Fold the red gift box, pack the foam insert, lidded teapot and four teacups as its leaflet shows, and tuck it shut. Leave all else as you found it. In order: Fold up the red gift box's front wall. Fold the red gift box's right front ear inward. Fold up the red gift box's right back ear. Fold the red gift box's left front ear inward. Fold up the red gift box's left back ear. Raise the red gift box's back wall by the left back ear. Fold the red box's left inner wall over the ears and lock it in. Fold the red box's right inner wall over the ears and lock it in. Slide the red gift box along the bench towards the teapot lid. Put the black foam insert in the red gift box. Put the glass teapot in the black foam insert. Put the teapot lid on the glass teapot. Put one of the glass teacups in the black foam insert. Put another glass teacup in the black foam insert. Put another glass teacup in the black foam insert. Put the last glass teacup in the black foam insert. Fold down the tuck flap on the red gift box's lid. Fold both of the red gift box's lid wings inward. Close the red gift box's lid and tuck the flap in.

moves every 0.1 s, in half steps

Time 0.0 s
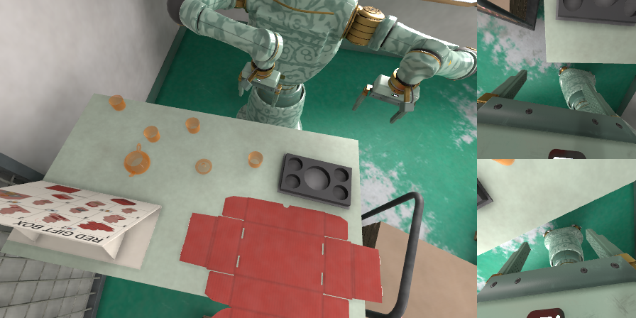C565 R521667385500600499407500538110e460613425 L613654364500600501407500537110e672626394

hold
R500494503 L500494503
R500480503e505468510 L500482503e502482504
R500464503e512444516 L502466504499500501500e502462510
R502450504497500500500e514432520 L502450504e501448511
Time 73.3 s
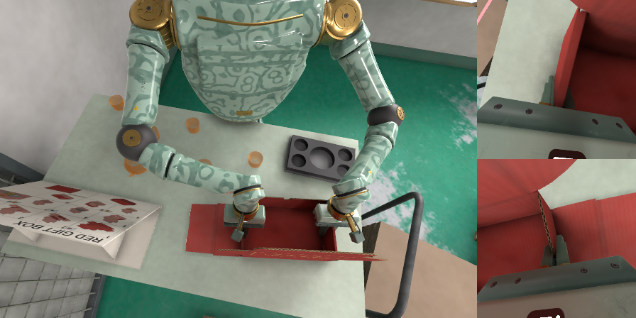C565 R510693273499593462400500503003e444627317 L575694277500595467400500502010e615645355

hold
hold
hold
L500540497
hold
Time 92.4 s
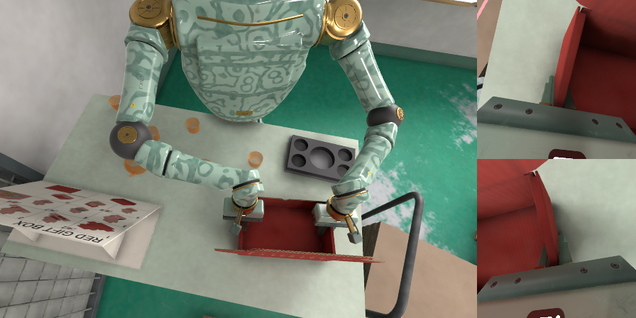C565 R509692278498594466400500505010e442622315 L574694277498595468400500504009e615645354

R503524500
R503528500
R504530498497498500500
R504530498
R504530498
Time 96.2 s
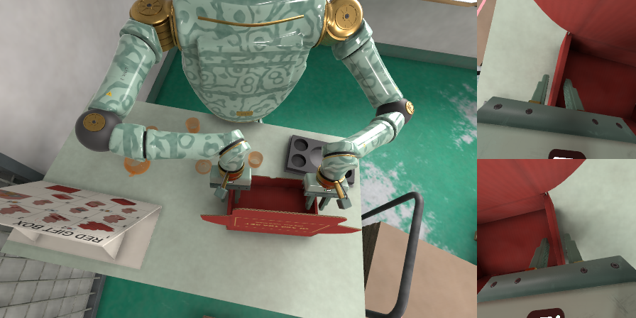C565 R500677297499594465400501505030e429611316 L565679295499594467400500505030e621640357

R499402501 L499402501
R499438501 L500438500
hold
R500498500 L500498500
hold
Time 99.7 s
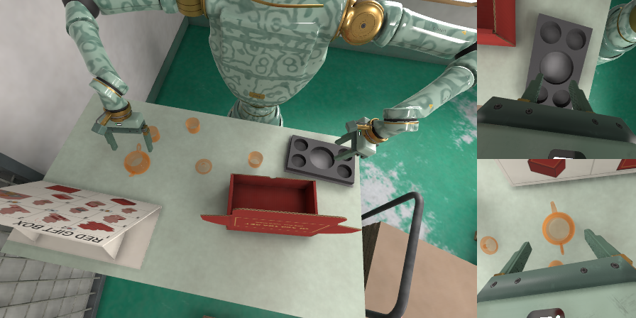C565 R419675336500594466400501503104e389609420 L588674341467594507521500598051e660605382

R501498501
hold
hold
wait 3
L500498503
hold
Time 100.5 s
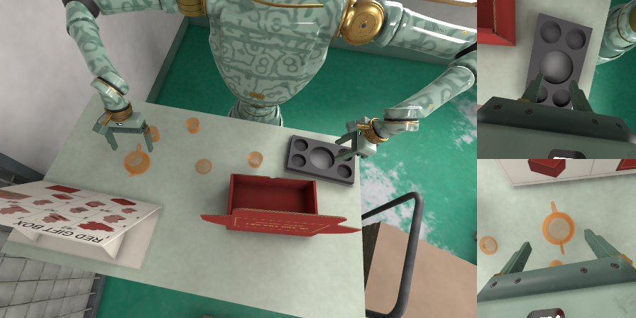C565 R419674336499594466400500502104e390609420 L588674341467594507521500598051e660605382

hold
hold
R495522493 L492518506
R491544489500502500500 L481538510
R492556485 L474548512
R496552480 L475548510
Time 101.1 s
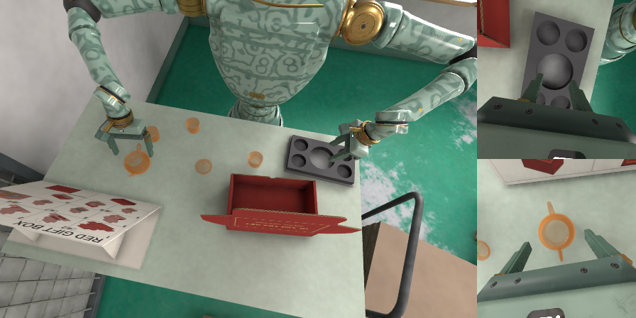C565 R418682334499594466400500503104e390612417 L585680343467594507521500598051e659611381

R499544483 L476550509
R501532487 L481552507
R498518493 L482544505
R499508499499500499460 L486532504
R499504501499500499460 L492518503
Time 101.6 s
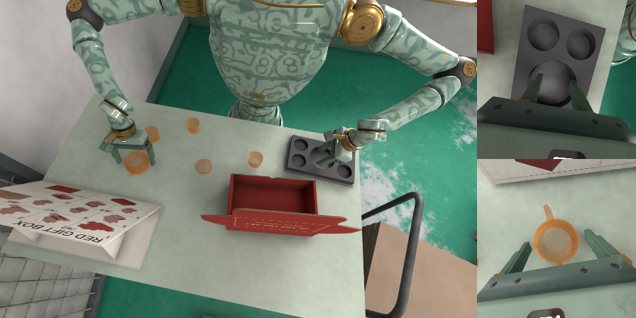C565 R417690331499594466400500503093e391615413 L579692344467594507521500598051e656622379

R501502501500502500460 L499506501500500500531
R501502501500502500490 L500502500
R500500500500500500490 L500502500
R500488500500498500490
R500474500 L500496500
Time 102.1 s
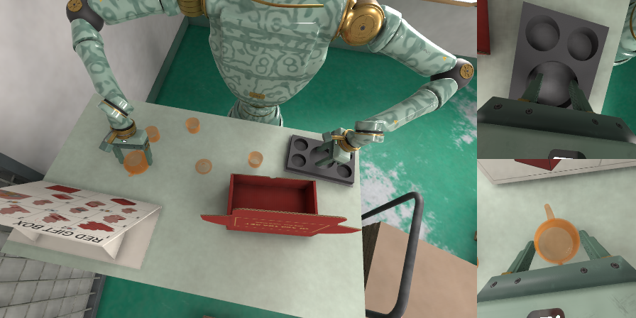C565 R417689331499594466400500503086e391615413 L579694344467594507521500598051e656623378

R501450501500500500500 L500486500
R501436501e495472509 L500472500
R500452500 L501452501
L501438501
L500456500
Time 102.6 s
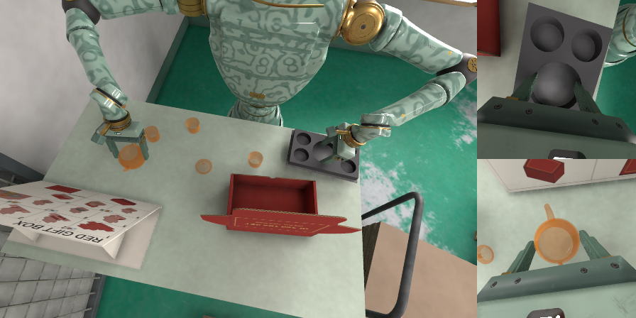C565 R418679331499594466400500504086e390610415 L579684344467594507521500598072e657618378

L499482501
R501498501 L500498503
hold
hold
hold
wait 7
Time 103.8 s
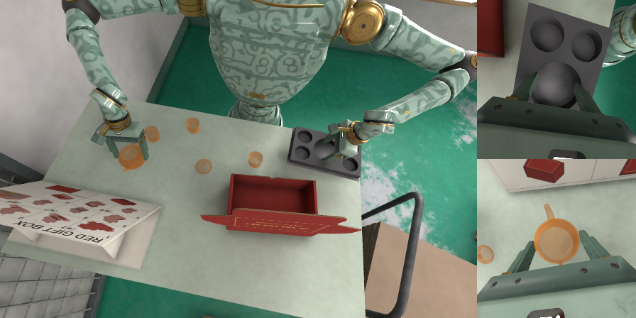C565 R418679331499594466400500504086e390610415 L579682344467594507521500598072e658617379

hold
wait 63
L482468484500498500500
L463438467500494500500
L440430450500492500500
L427442438500492500500
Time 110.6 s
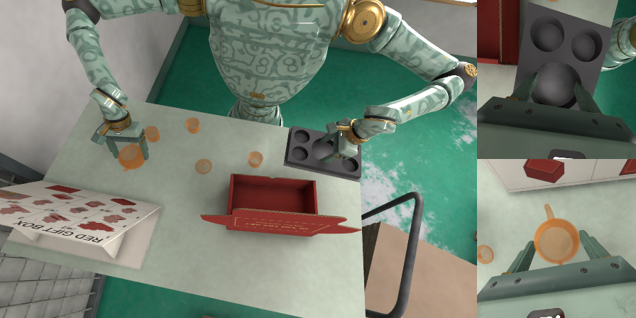C565 R418679331499594466400500504086e390610415 L572673338466594506518500598072e653624371

L416454429500492500500
L412464425500492500500
L410474423499492501500
L409484422497492500500
L409492422497492500500e399518433
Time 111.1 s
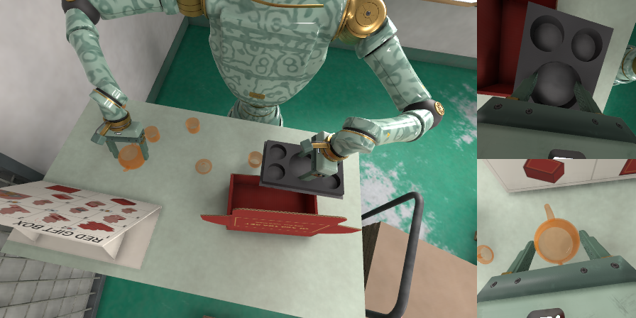C565 R418679331499594466400500504086e390610415 L549665318466594504511499599072e630633348

L410498423499490501500e400516444
L418504430499490501500e407512458
L430506441499492501500
L457506464
hold
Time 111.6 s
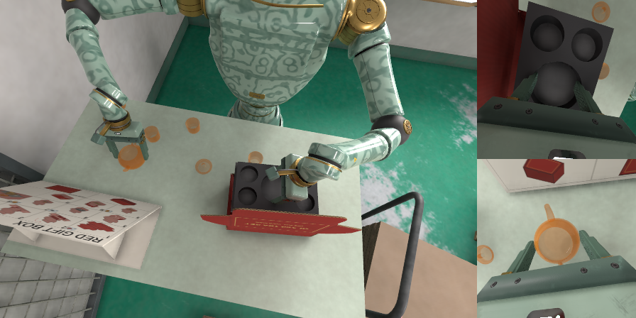C565 R417679331499594466400500504086e390610415 L530665302466594503505499600072e607635337

hold
hold
hold
hold
hold
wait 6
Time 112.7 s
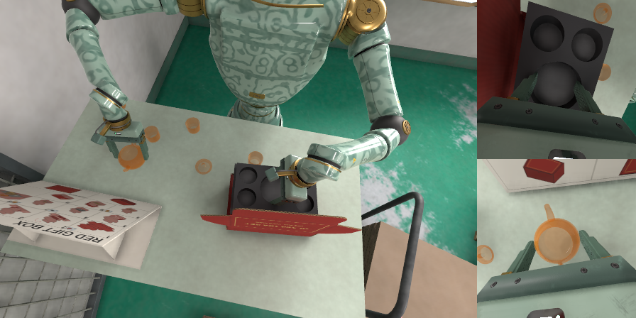C565 R418679331499594466400500504086e390610415 L530666302466594502504500600072e608636337

hold
L500498500
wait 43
L502512483498500487500
L505524467497500476500
L500526470499500477500
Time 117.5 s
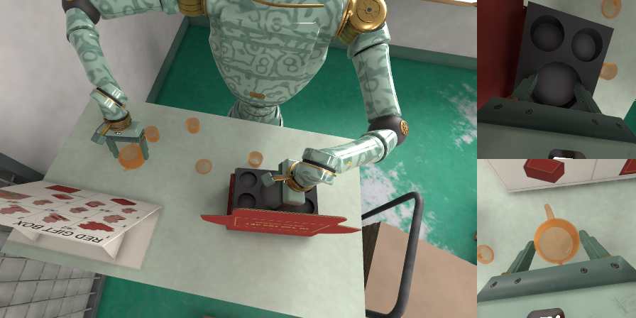C565 R418679331499594466400500504086e390610415 L530668299473596501504500600072e604634335

L495524485
L493522496499500501500
L493522499499500510500
L497528500500500516500
L501536501500500518500
